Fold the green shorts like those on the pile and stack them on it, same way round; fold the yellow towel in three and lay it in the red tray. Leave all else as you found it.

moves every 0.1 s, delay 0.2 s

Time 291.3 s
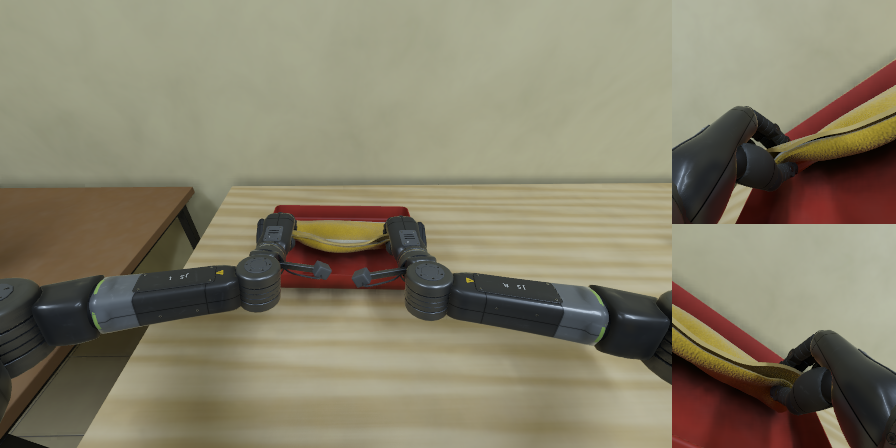C538 R532604365499575566499434575004t516535625i521554626m504555625r488550622l473550609e607573286 L473604369499576565502565424006t516466625i522444626m504445625r487451622l472449609e401572288 E500529

R500503497496500500500 L500503496
R500502498496500500500 L500503497498500500500
R499502498495500500500t501518494i499492497m501497498r500501499l499503500 L500502498497501500500t501482494i498509497m501504498r500498500l500498500
R500501499496500500500t500509498i499498499m500500499r500505499l500505500 L500501498496501500500t500491497i499503498m500500499r500493500l500494500
R500500499496500500500t499499499i500506500m500505500r500508500l500512500 L499499498496500500500t499500499i499496499m500495500r500489500l500491500
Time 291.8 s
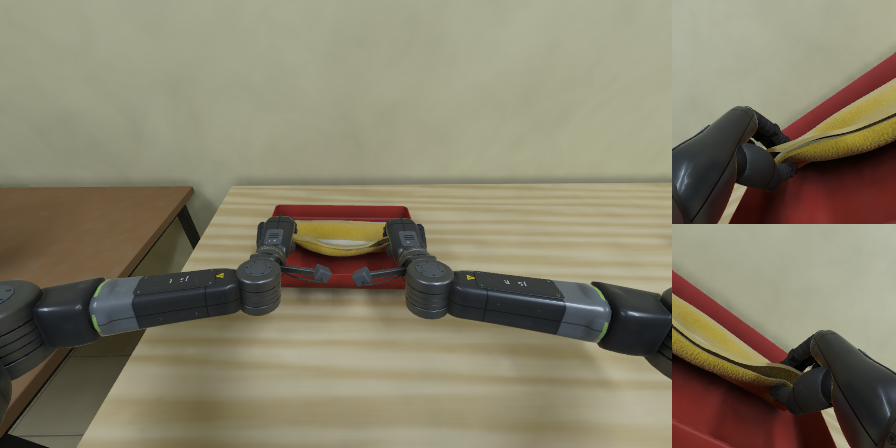C538 R532606364499579561498439579004t516535625i521554626m504555625r488550622l473550609e607571287 L473606367499577564501564423006t516466625i522444626m504445625r487451622l472449609e400573288 E500529

R500500499496500500500t499501499i500503499m500503500r500507500l500506500 L500499498496500500500t499498499i499499499m500498500r500492500l500494500
R500499499496500500500t499496499i500508499m500507500r500510500l500506500 L500499499496500500500t500503499i499494499m500494500r500491500l500493500
R500499499495500500500t499499499i500504499m500503500r500504500l500504500 L500499499496500500500t500501499i499497500m500496500r500496500l500495500
R500499499495500500500t499493499i500508500m500508500r500507500l500508500 L500499498495500500500t500506499i500492500m500491500r500493500l500492500e501492502
R500499499496500500500t500497500i500503501m500503500r500502500l500506500 L500498498495500500500t500504500i500497500m500496500r500497500l500495500
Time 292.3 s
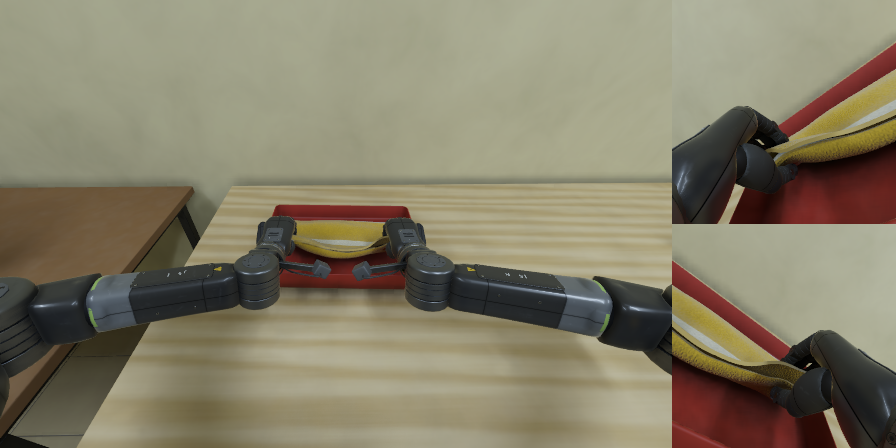C538 R532607364499584555498445584013t515533624i521561625m504561625r487561622l472560609e607570287 L473607367500581558501558419015t515468624i521438625m504439625r487439622l472439609e400572288 E500529

R500498498496500500500t500493501i500506501m500506500r500507500l500508500 L500498497495500500500t500508500i500495500m500495500r500493500l500493500
R500498498495500500500t501497500i500503500m500503500r500504500l500505500 L500498496494500500500t500503500i500498500m500498500r500496500
R500498497494500500500t500494500i500505500m500506500r500507500l500507500 L500498495494500500500t500505500i500495500m500495500r500494500l500494500
R500499496494500500500t500498500i500501500m500501500r500501500l500502500 L500498495494500500500t500502500i500497500m500497500
R500499495495500500500t500494500i500505500m500505500r500506500l500506500 L500499494494500500500t500505500i500495500m500495500r500494500l500494500
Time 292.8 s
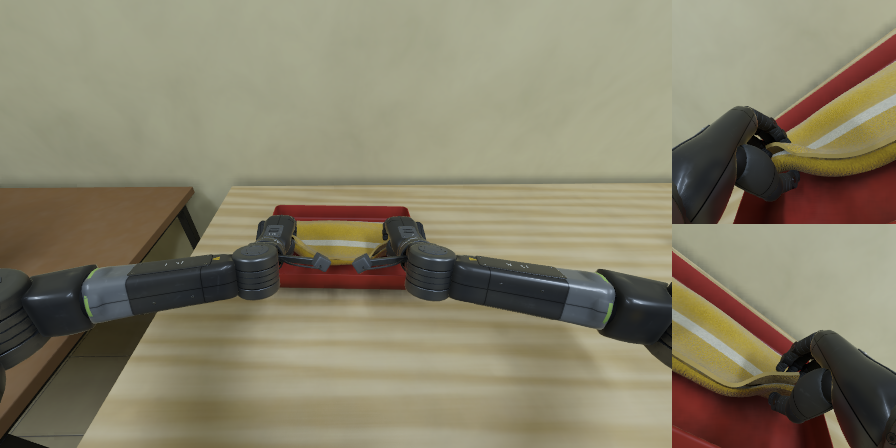C538 R532607363499588548498452588027t515526624i521568625m504568625r487568622l472570609e607568288 L473607365500586550501550414029t515475624i521432625m504431625r487431622l472430609e400569289 E500529

R500498495495501500500t500497500i500503500m500502500r500502500l500502500 L500498493494500500500t500503500i500497500m500498500r500497500l500497500
R500498495494500500500t500494500i500507500m500507500r500507500l500506500 L500498493493500500500t500506500i500494500m500495500r500495500l500495500
R499498495494500500500t500498500i500502500m500502500r500502500l500502500 L500498493493500500500t500503500i500497500m500498500r500498500l500498500
R500498495494500500500t500494500i500506500m500506500r500506500l500506500 L500498493493500500500t500506500i500494500m500494500r500494500l500494500
R500498495494500500500t500498500i500502500m500502500r500502500l500502500 L500497492494500500500t500502500i500498500m500498500r501498500l500498500
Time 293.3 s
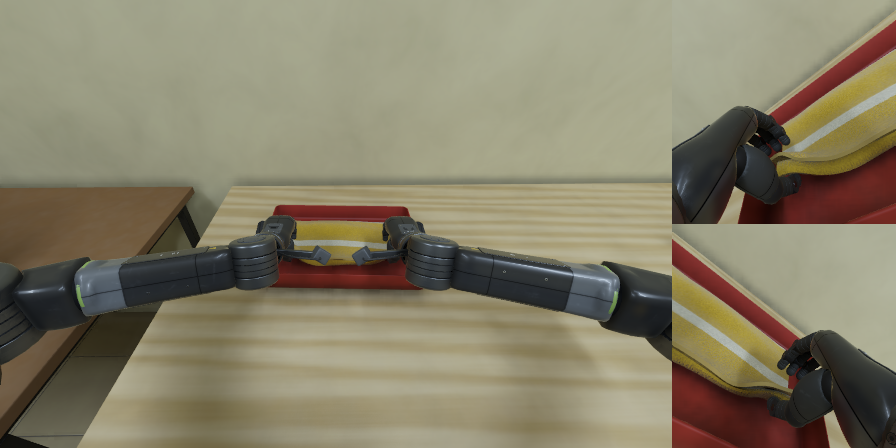C538 R532607361499592538498462592040t515519624i521574625m504575625r487575622l472577609e606566288 L473607362500592540501540408041t515481624i521425625m504425625r487425622l472423609e400566289 E500529

R500497495494500500500t500494500i500506500m500506500r500506500l500506500 L500496492494500500500t500505500i500495500m500494500r501494500l500494500
R500497495495500500500t500498500i500502500m500502500r500502500l500502500 L500497493495500500500t500502500i500498500m500498500r500498500l500498500
R500498496496500500500t501495500i500504500m500504500r500504500l500504500 L499498495496500500500t500504500i500496500m500496500r500496500l501496500
R500499497 L499498496
R500499498499500499500e498495502
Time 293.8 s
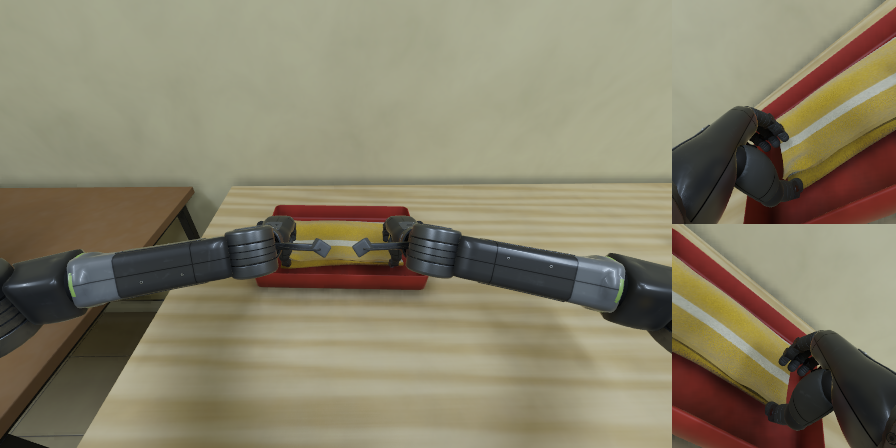C538 R532606358499596529499471596051t515514624i521580625m504580625r487581622l472583610e606564289 L473607359500595530501530405052t514487624i521419625m504420625r488419622l472416610e400564289 E500529

Rt500499500
L500499499
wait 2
R500496499i500501500m500501500r500501500 L500497499
R500494499t500498500i500502500m500502500r500502500l500502500 L500495499t501502500i500498500m500498500r500498500l500499500e501494501
R500490499 L500490498
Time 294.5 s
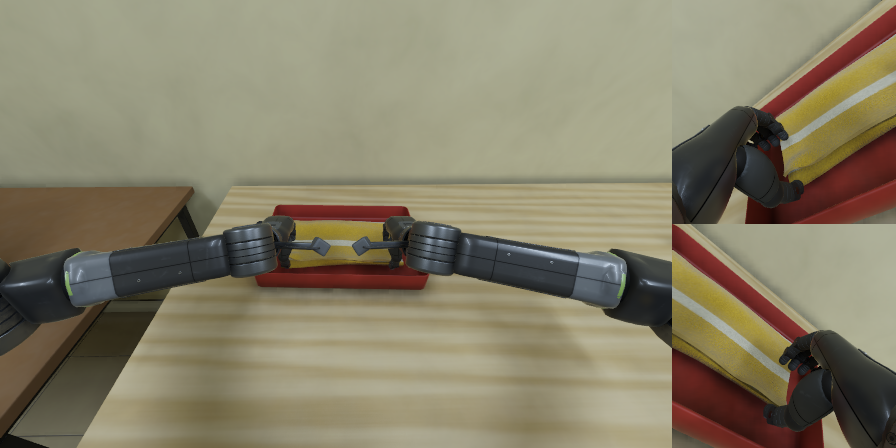C538 R532606358500596528498472596056t515511624i521582625m504582625r487582622l472585609e606562289 L473606358500595530501530405056t514488624i521418625m504418625r488417622l473415610e400563289 E500529

R500486498t500498500i500502500m500502500r500502500l501502500 L500485498l500499500
R501482498501500500500t500498500i500503500m500503500r500503500l501502500 L500482497t500503500i500498500m500497500r500498500l500498500
R501479497t500498500 L499479497m500498500
R502477497501500500500t500497500i500503500m500503500r500503500l500503499 L498477496t500504500i500497500m500496500r500496500l500498500
R502476496501499500500l500501500 L497476496t500502500i500498500m500498500r500498500l500499500
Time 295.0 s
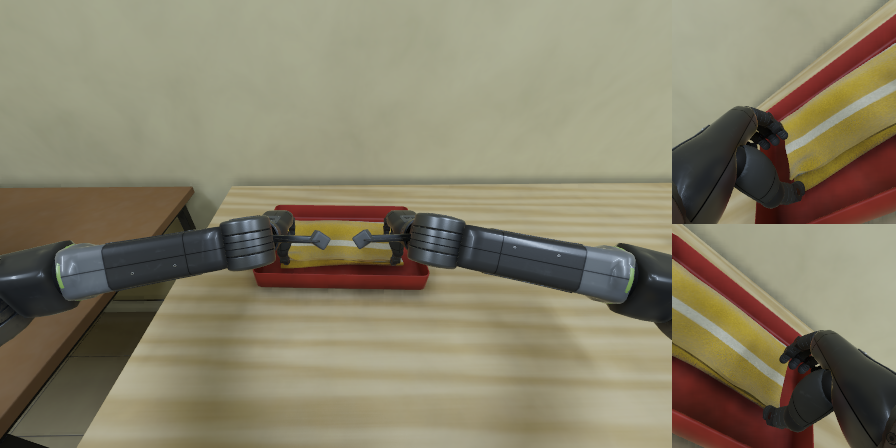C538 R532601358500596528498472596060t515509624i521584625m504585625r487585622l473588609e606560289 L473602358500595530501530405060t515490624i521416625m504416625r488415622l473413610e399560289 E500529

R506475494501498500500t500495500i500504500m500504500r500504500l500504499 L493475494500502500500t500504500i500496500m500496500r500496500l500496499
R511474492500497500500t500498500i500502500m500502500r500502500l500501500e512486490 L488473492500503500500t500502500i500498500m500499500r500498500l500498499e487485490
R517473491500497500500t500495500i500505500m500505500r500505500l500504499 L482473489500503500500t500505500i500495500m500495500r500495500l500495498
R520472489500497500500t500498500i500502500m500502500r500502500l500502499 L479472487500503500500t500502500i500499500m500499500r500498500l500498499
R522475488500497500500t500495500i500505500m500505500r500505500l500505498 L477475486500504500500t500505500i500495500m500495500r500495500l499493497
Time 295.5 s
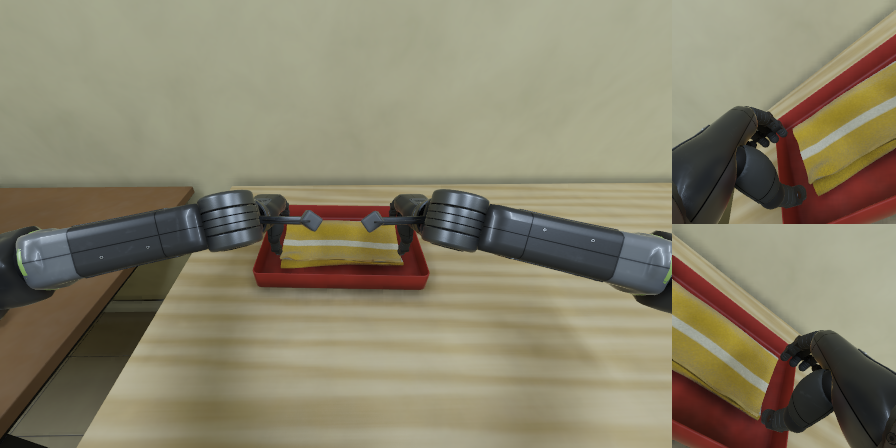C538 R535590356499596529496471595069t515505624i521589625m504589625r487590622l473591608e610555286 L470590355500595530499530405069t515495624i521411625m504411625r488411622l473410609e396555286 E500529

R522478488500497500500t500498500i500502500m500502500r500502500l500503499 L476478486500504500500t500502500i500498500m500499500r500499500l499496499
R523482487500497500500t500495500i500504500m500504500r500504500l499506498 L475482486500503500500t500505500i500495500m500495500r500495500l499493497
R524483486500497500500t500498500i500502500r500502500l499503499 L473484486499503500500t500502500i500499500m500498500r500499500l499496498
R525485485500497500500t500496500i500504500m501504500r500504500l500504498 L472485485499503500500t500504500i500496500m501495500r500495500l500495498
R526486484500497500500l500502499 L471486484500503500500t500501500i500498500m501498500r500498500l500499500
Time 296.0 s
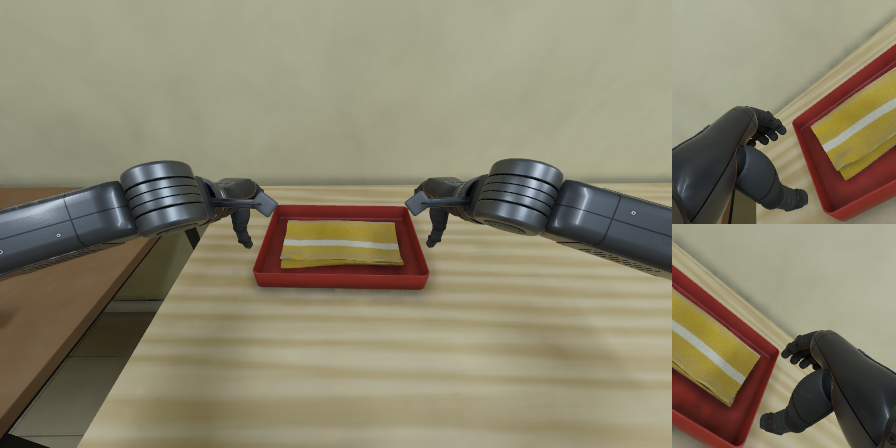C538 R546579351498596529491470595079t515500624i521594626m503594625r487594622l473595607e619551277 L459579349502595530494530405078t515500624i521407625m503407625r488406622l473406607e385550276 E500529

R525489484500497500500t500497500i500503500m500503500r500503500l500503499 L473489484500503500500t500503500i500496500m500496500r500496500l500497499
R522492486500497500500t500498500m500502500 L475492486i500498500m500498500e483498473
R516495490e511499481 L481495489500502500500t500502500i500498500m500498500
R510496493t500499500e506497488 L488497493
R505498496 L495498497
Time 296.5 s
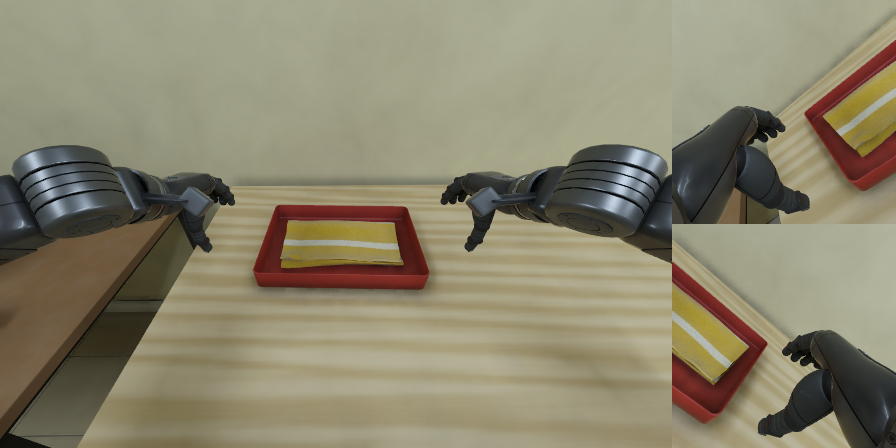C538 R558573344496595530486470594088t515495624i522599625m504598625r487599622l472598606e629551264 L445573342504595529489530405088t515504624i521401625m504402625r487401622l472401605e375550262 E500529

L498499499
hold
hold
hold
L500498498
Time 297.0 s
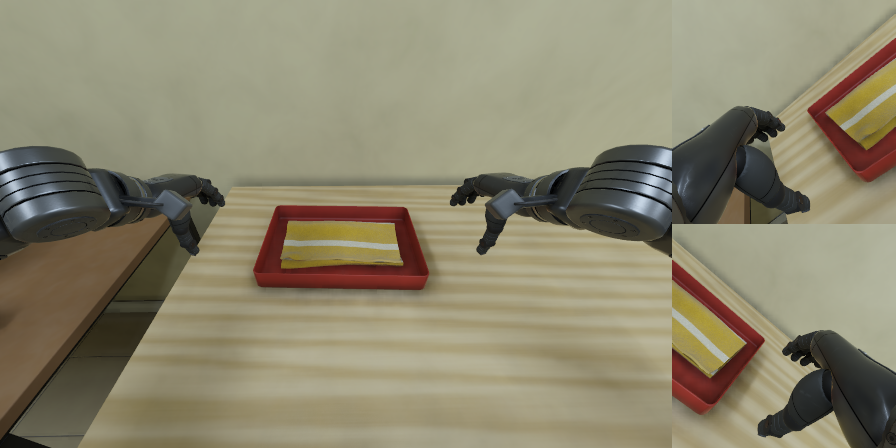C538 R561573342496596529486470594090t515494624i522599625m504599625r487599622l472599605e630551260 L442573341504596529488530405090t515505624i521401625m504401625r487401622l472401605e373550259 E500529

hold
hold
hold
hold
hold
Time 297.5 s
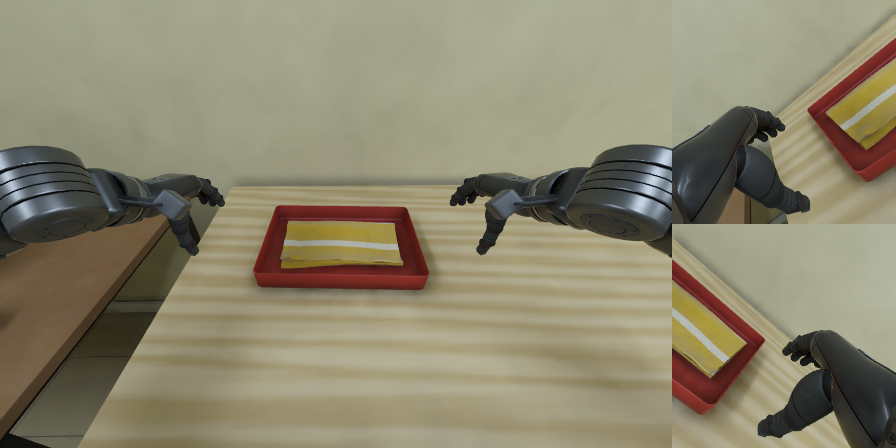C538 R561573342496596529486470594090t515494624i522599625m504599625r487599622l472599605e630550261 L442572340504595529488530405090t515505624i521401625m504401625r487401622l472401605e373550259 E500529

hold
hold
hold
hold
hold
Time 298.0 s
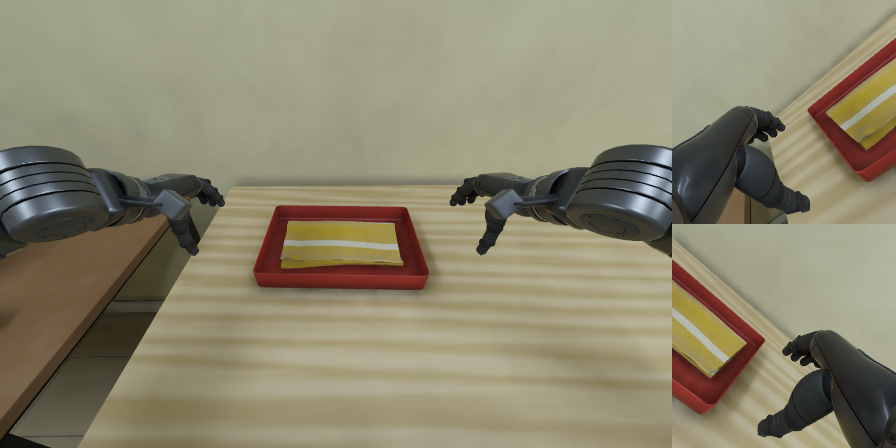C538 R561573342496596529486470594090t515494624i522599625m504599625r487599622l472599605e630550261 L442572340504595529488530405090t515505624i521401625m504401625r487401622l472401605e373550259 E500529

done
